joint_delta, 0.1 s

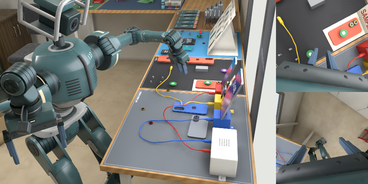R joints 149 70 -119 95 -69 115 -125, 375 -420 313, 0 -1 -100, -50 -86 1, 110. L joints 127 106 -118 121 -113 99 -98, 313 525 94, 12 28 -95, 93 -37 1, 28. Torso joints 330. Base. Camera 936 -747 818, -50 69 -51, 83 55 -7

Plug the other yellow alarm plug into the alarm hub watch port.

R500499500499500500500500 L437568574482475526531500
